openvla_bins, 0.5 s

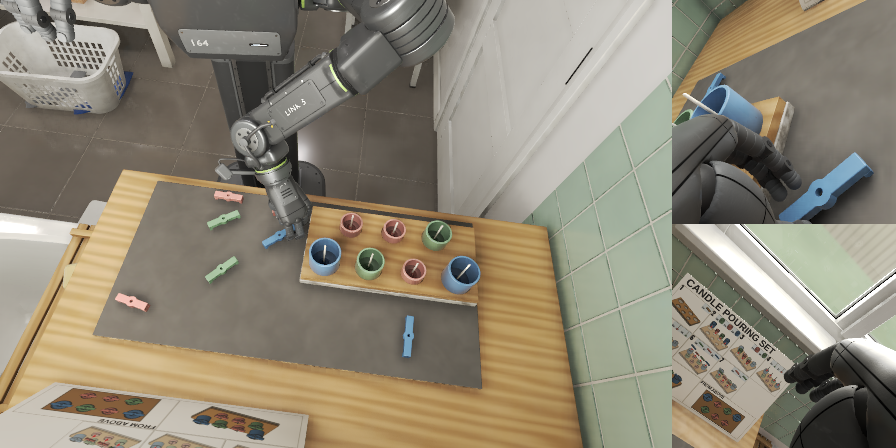R -205 -191 326, -11 57 82, -20 79 -58, 81, tips 13 -10 103, 18 89 104, 3 90 105, -11 90 102, -24 88 86. L -97 7 763, -6 48 88, -58 -73 36, 22, tips 12 -22 105, 20 -56 106, 5 -57 105, -8 -34 56, -18 -33 51. Base. Camera 713, 6 -48 -87

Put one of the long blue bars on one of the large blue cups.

128 128 128 128 128 128 255 128 128 128 128 128 128 128 128 128 128 128 128 128 128 128 128 129 130 128 128 127 53 128 125 128 128 131 128 128 131 128 128 128 128 128 128 128 128 128 128
